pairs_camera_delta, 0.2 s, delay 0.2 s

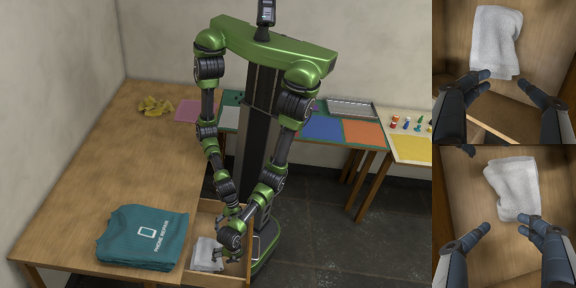R 42 424 1664, -32 89 31, -94 -33 0, 46, tips 0 -32 146, 12 31 147, -12 31 147. L 27 522 1552, -39 56 73, 91 33 24, 46, tips 0 32 146, 12 -31 146, -12 -31 147. Base. Camera 2113, 5 -76 -65

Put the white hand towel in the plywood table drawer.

R: position x=-19 y=+22 z=+10 rotation rx=-3.0 ry=-1.8 rz=+4.4 grip=+2 thumb thumb_x=+0 thumb_y=-1 thumb_z=+0 index index_x=+0 index_y=+1 index_z=+0 middle middle_x=+0 middle_y=+0 middle_z=+0 | L: position x=-6 y=+14 z=+24 rotation rx=+3.8 ry=-1.8 rz=-4.8 grip=+2 thumb thumb_x=+0 thumb_y=+0 thumb_z=+0 index index_x=+0 index_y=-1 index_z=+0 middle middle_x=+0 middle_y=+0 middle_z=+0 | base forward=+0 left=+0 turn_left=+0.0
